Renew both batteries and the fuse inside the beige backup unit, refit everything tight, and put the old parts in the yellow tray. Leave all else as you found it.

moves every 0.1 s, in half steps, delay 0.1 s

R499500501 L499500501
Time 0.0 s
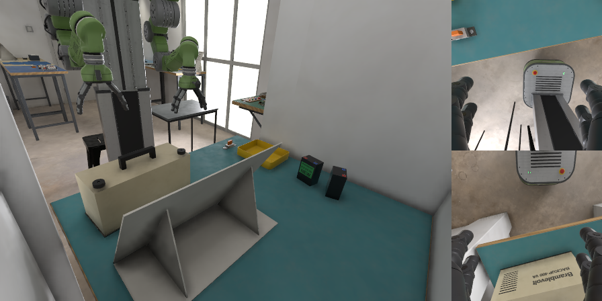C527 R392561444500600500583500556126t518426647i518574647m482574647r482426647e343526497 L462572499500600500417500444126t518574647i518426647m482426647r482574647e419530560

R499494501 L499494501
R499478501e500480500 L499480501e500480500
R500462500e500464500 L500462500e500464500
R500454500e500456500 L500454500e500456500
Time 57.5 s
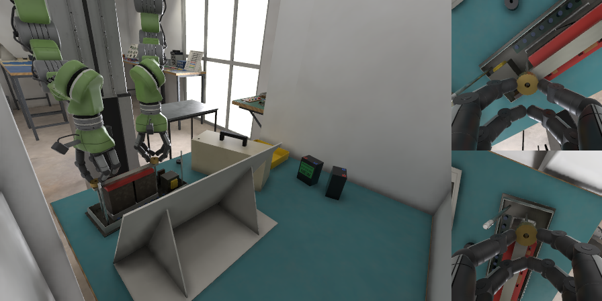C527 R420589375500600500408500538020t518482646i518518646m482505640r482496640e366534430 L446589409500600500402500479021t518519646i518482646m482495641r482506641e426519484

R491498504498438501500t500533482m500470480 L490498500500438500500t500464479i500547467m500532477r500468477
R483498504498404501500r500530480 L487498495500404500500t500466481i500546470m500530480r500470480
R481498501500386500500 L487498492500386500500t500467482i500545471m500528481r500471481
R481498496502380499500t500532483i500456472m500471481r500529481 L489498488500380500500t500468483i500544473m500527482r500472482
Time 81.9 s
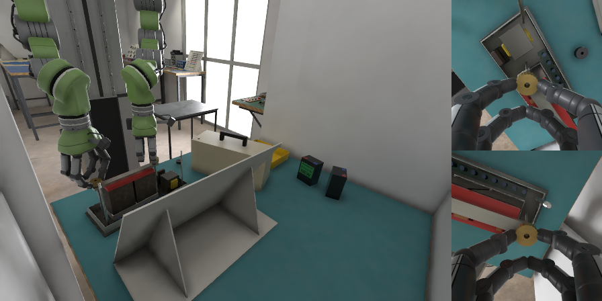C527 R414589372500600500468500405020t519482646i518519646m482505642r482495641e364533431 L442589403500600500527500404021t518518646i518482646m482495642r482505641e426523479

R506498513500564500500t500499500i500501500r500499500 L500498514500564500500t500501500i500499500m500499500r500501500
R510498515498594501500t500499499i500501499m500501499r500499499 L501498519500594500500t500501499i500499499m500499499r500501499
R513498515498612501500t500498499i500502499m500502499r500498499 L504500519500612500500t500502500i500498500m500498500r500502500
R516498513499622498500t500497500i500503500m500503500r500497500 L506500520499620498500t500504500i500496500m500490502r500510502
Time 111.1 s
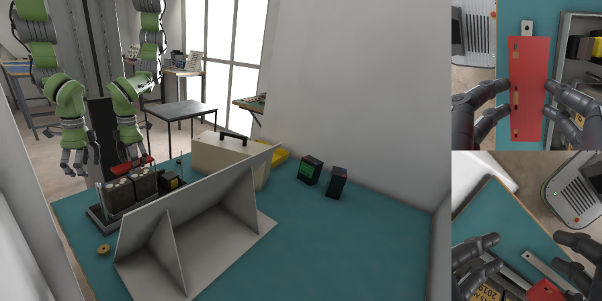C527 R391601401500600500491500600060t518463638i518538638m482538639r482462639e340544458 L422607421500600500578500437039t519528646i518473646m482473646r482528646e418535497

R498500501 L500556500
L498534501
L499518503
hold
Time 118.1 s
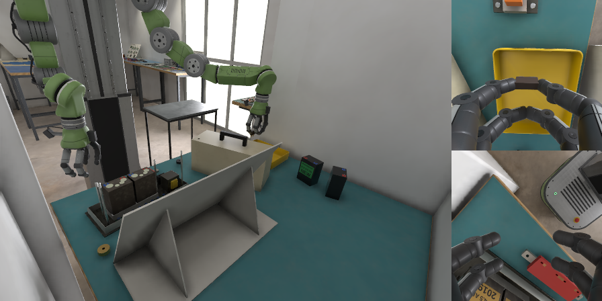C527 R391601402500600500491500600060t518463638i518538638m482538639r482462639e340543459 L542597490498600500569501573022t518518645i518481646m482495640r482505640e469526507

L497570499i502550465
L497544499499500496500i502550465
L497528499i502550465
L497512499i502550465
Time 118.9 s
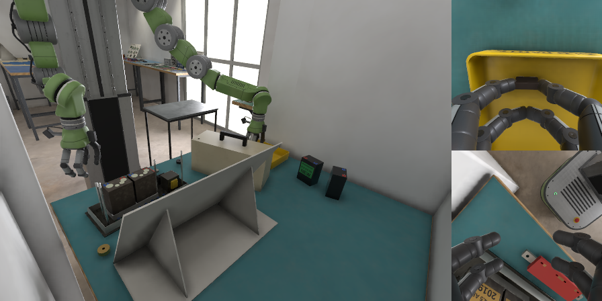C527 R391601401500600500491500600060t518463638i518538638m482538639r482462639e339543459 L542615489500600500568500573022t518518645i518481646m482495640r482505640e471527507

Li502550465
Li502550465
L497498499i502550465
Li502550465
Li502550465
Li502550465
Li502550465
Lt500480492i501529487m500518490r500482490
Lt500499500i500501500m500501500r500499500
Lt500501500i500499500m500499500r500501500
Lt500501500i500499500
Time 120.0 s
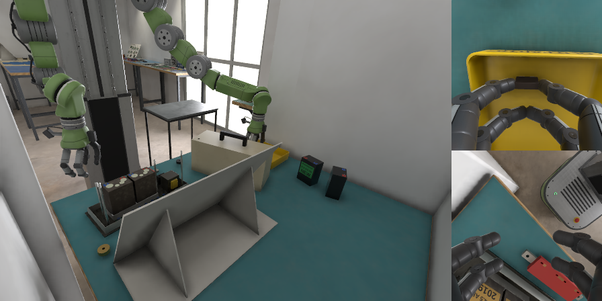C527 R391601401500600500491500600060t518463638i518538638m482538639r482462639e340543459 L542615489500600500568500573025t518520646i518479646m482494641r482506641e471527507

Lt500501499i500499499m500499499r500501499
Lt500502500i500499500m500498500r500502500
Lt500509500i500492500m500485503r500515503
Lt500516501i500486501m500477505r500523505
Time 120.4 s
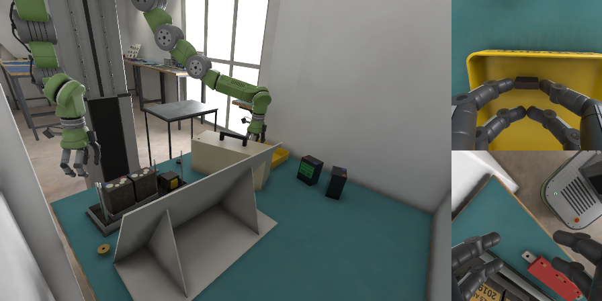C527 R391601401500600500491500600060t518463638i518538638m482538639r482462639e340543459 L542615489500600500568500573029t518522646i518477646m482492641r482508641e471527507

Lt500519501i500482501m500472505r500528505
Lt500519500i500481500m500474503r500526503
Lt500515500i500484500m500478501r500522501
Lt500508500
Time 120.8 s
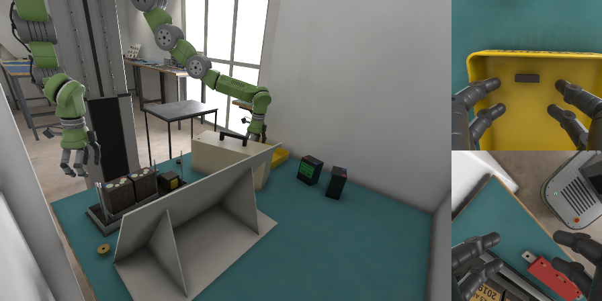C527 R391601401500600500491500600060t518463638i518538638m482538639r482462639e340543459 L542615489500600500568500573071t518545647i518457647m482461647r482539647e471527507

Lm500492500
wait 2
Li500499499r500501500
hold
L497496499
L497486499
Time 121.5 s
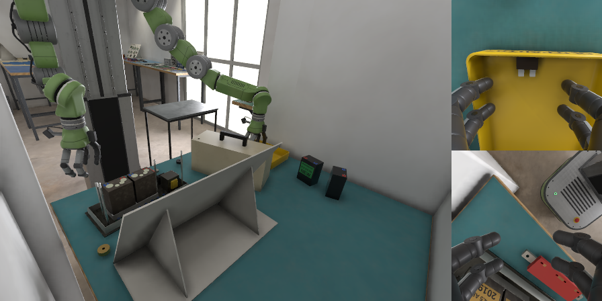C527 R391601401500600500491500600060t518463638i518538638m482538639r482462639e340543459 L542615489500600500568500573083t518550647i518451647m482451647r482549647e471527507

L497472499i500499500
L497444502
L498412501
L497386499
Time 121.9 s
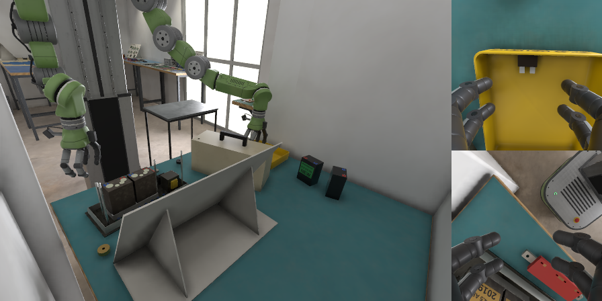C527 R391601401500600500491500600060t518463638i518538638m482538639r482462639e340543459 L542609489500600500568500573084t518550647i518450646m482450647r482550647e469528507

L496370498
L487366492501504502500
L473368478501512502500
L451390456501520502500
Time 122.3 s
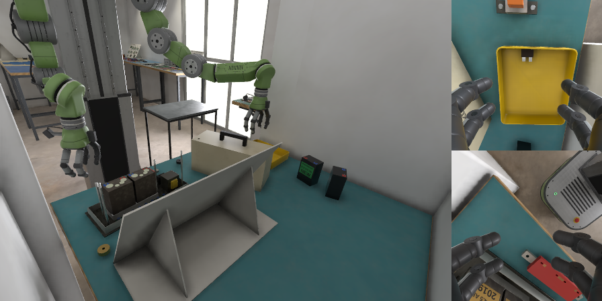C527 R391601402500600500491500600060t518463638i518538638m482538639r482462639e340543459 L541584489501600500569499572084t518550647i518450646m482450647r482550647e466526508

L425418433499530503500
L408456418501538504500
L397486410502542503500
L395506407501542502500
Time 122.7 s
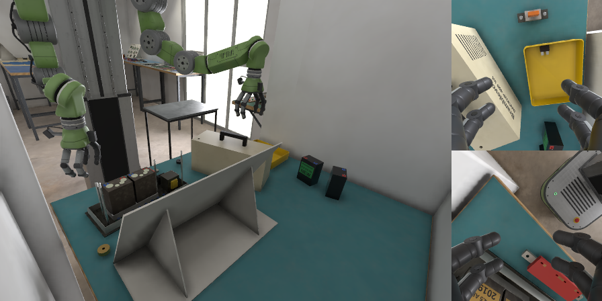C527 R391601401500600500491500600060t518463638i518538638m482538639r482462639e340543459 L528567476501600500582499557084t518550647i518450646m482450647r482550647e458523504

L395512407499542503500
L396514409499544503500
L395514410499544503500e452504482
Re499504503 L395516410499544503500
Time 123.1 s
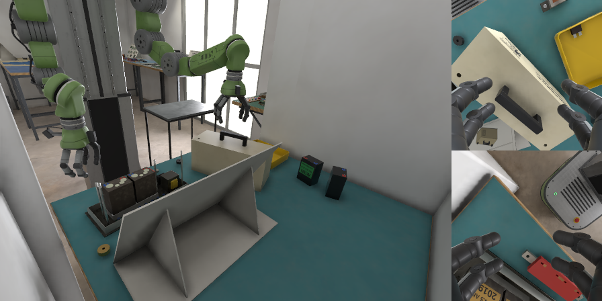C527 R391601401500600500491500600060t518463638i518538638m482538639r482462639e340543459 L507569457501600500595499530084t518550647i518450646m482450647r482550647e446526500

L395514410498542501500
L394516408498542501500
L396514409498542501500
L397514410498544501500
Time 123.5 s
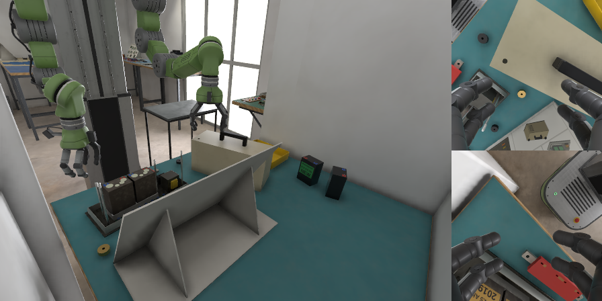C527 R391601401500600500491500600060t518463638i518538638m482538639r482462639e340543459 L486572438501600500600499500084t518550647i518450646m482450647r482550647e437527495

L397514410498544501500
L397512410498542501500
L396512409498542501500
L397514410498542501500
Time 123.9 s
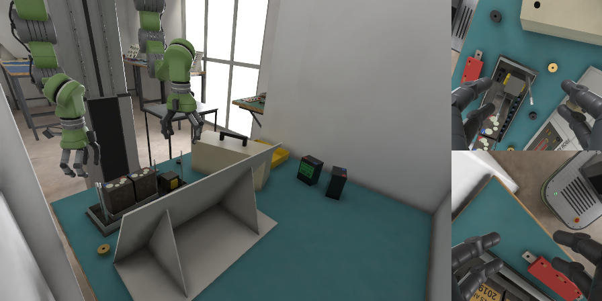C527 R391601401500600500491500600060t518463638i518538638m482538639r482462639e340543459 L465575419501600501595500469084t518550647i518450646m482450647r482550647e432527487

L397514410498542501500
L407524421498538501500
L425544437497530502500
L453554460497520502500
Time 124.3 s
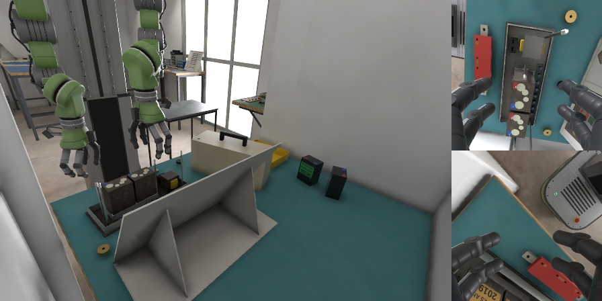C527 R391601401500600500491500600060t518463638i518538638m482538639r482462639e340543459 L444579400501600501582500443084t518550647i518450646m482450647r482550647e427524474

L479548483
L496532498
L502514503
hold
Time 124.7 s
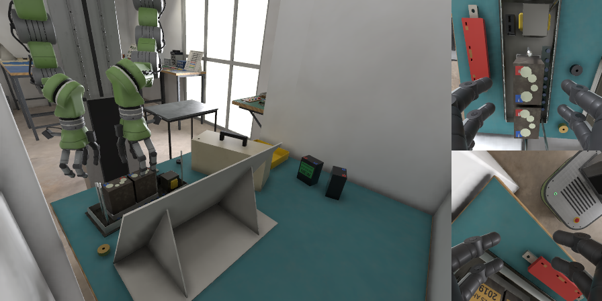C527 R391601401500600500491500600060t518463638i518538638m482538639r482462639e340543459 L438589394500600501577501436084t518550647i518450646m482450647r482550647e425525470

hold
hold
hold
hold
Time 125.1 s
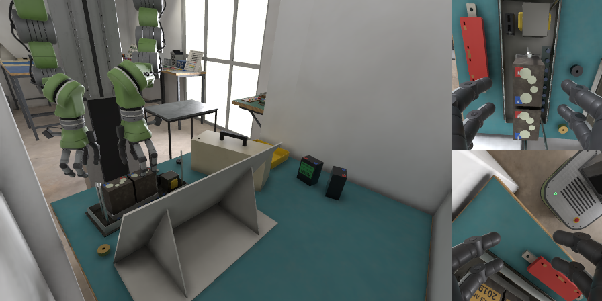C527 R391601401500600500491500600060t518463638i518538638m482538639r482462639e340543459 L438589395500600500577500436084t518550647i518450646m482450647r482550647e425526471

L502500503
hold
hold
hold
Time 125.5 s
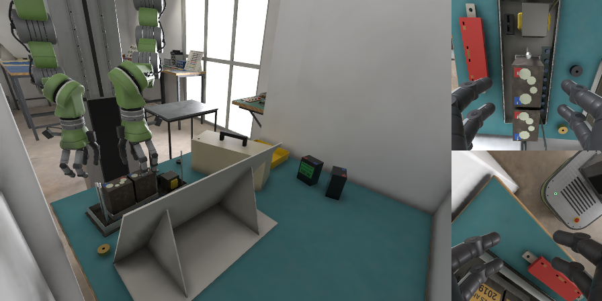C527 R391601401500600500491500600060t518463638i518538638m482538639r482462639e340543459 L438590395500600500577500436084t518550647i518450646m482450647r482550647e425526471

L499512503t500497500i500503500m500502500r500498500
L501528502t500491500i500509500m500508500r500492500
L501542502500502500500t500488500i500513500m500512500r500488500
L501548504i500513500m500512500r500488500
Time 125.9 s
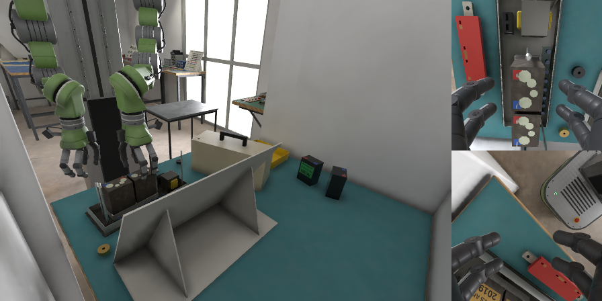C527 R391601401500600500491500600060t518463638i518538638m482538639r482462639e340543459 L438593395500600500577500436073t518544647i518455646m482455647r482545647e425526471

L499542503t500494500i500512500m500512500r500488500
L499532503t500492500i500512500m500512500r500488500
L499514503t500488500i500511500m500511500r500489500
Li500505500m500505500r500495500
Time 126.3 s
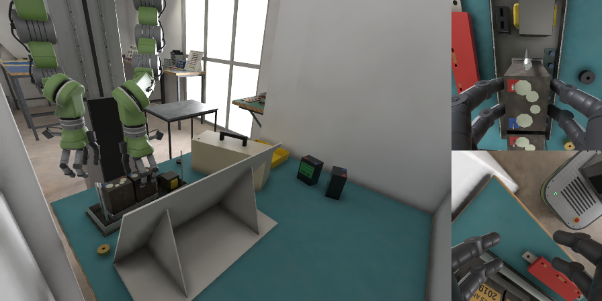C527 R391601401500600500491500600060t518463638i518538638m482538639r482462639e340543459 L438602395500600501576501435048t518534647i518469646m482469647r482531647e426527470

L499500503i500499500m500500499r500500499
Lt500486496i500521494m500522493r500478493
L499498503t500472488i500541482m500542481r500458481
L499492503t500461480i500554468m500554468r500447469
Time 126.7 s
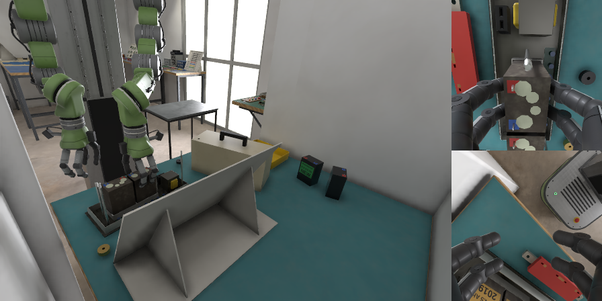C527 R391601401500600500491500600060t518463638i518538638m482538639r482462639e340543459 L438602395500600500576500435042t518529647i518471646m482471646r482529646e426527470

L499482503i500552469
L501470502t501463481m500552469r500449470
L500456500t501464482i500550471m500551471r500450471
L499432503t500465483i500550472m500550472r500451472
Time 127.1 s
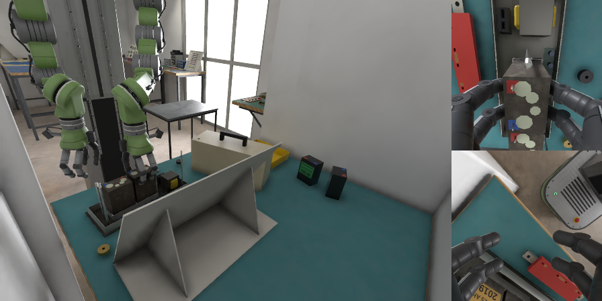C527 R391601401500600500491500600060t518463638i518538638m482538639r482462639e339543459 L439599395500600500576500435040t518527646i518472646m482472646r482528646e425528471

L499404503
L500370500
L502354503
L510354515500494500500
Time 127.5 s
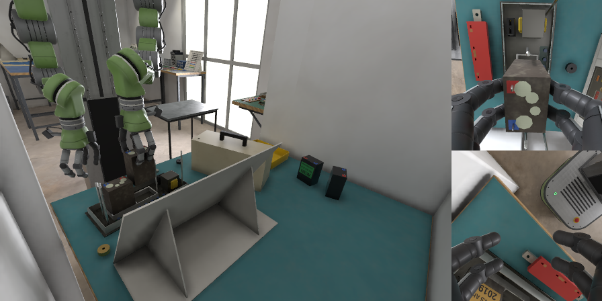C527 R391601401500600500491500600060t518463638i518538638m482538639r482462639e339543459 L439578395500600500576500435040t518527646i518472646m482472646r482528646e425524471

Re502502499 L524366535502488499500e508444509
Re502504499 L544394564502478499500e515454536
L560426592503470501500
Re502504499 L574468612503464501500e515476582
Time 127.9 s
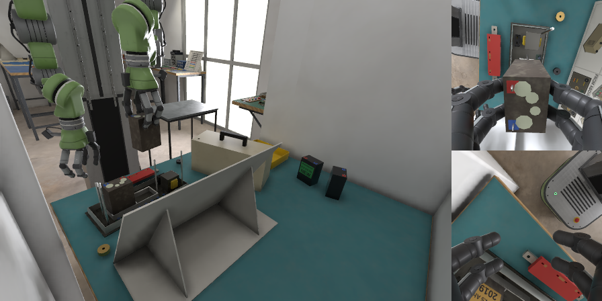C527 R391601401500600500491500600060t518463638i518538638m482538639r482462639e339544459 L445554404500600499583499444040t518527646i518472646m482472646r482528646e427515475

Re502504499 L580492617503462501500e510480590
Re502504499 L581508619503462501500e505494586
L580512617503462501500
L581514614502462499500
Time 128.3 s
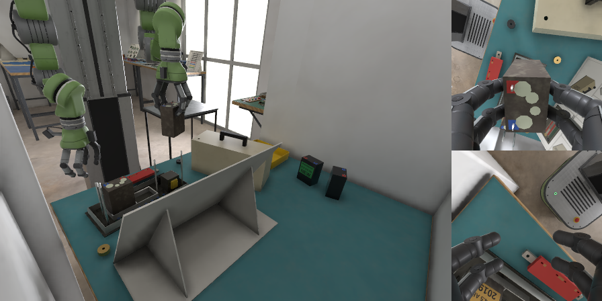C527 R391601401500600500491500600060t518463638i518538638m482538639r482462639e340544459 L461554428500600499595500468040t518527646i518472646m482472646r482528646e429513493

L582514613502460499500
L587514610502460499500
L592514607503460501500
L599514602503460501500
